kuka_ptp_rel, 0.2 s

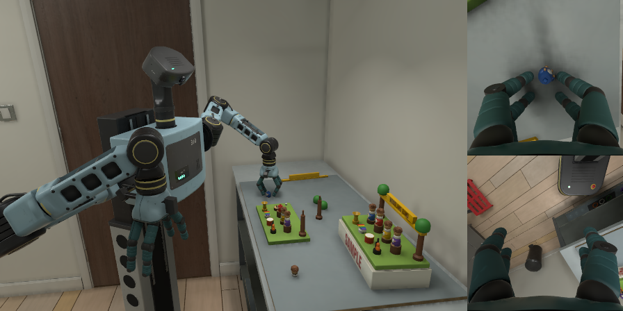R joints 118 101 -87 134 -72 115 127, 279 -369 270, 0 0 -100, 0 100 0, 112, tips 19 -66 131, 19 66 131, -19 66 131, -19 -66 131. L joints 63 119 -95 126 83 -59 15, 233 480 30, 0 0 -100, -99 -12 0, 33, tips 19 25 131, 19 -25 131, -19 -25 131, -19 25 131. Torso joints 675. Base. Camera 675 -825 652, -41 86 -30, 91 41 -5

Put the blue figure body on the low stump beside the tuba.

L: PTP_REL {A1 -0.08, A2 -0.18, A3 -0.14, A4 -0.05, A5 -0.16, A6 0.19, A7 0.16}
L: GRIP(11.1)
L: SET_thumb({thumb_x 0.0, thumb_y -4.4, thumb_z 0.1})
L: SET_index({index_x 0.0, index_y 4.2, index_z -0.4})
L: SET_middle({middle_x 0.0, middle_y 4.1, middle_z 0.1})
L: SET_ring({ring_x 0.0, ring_y -4.1, ring_z 0.1})
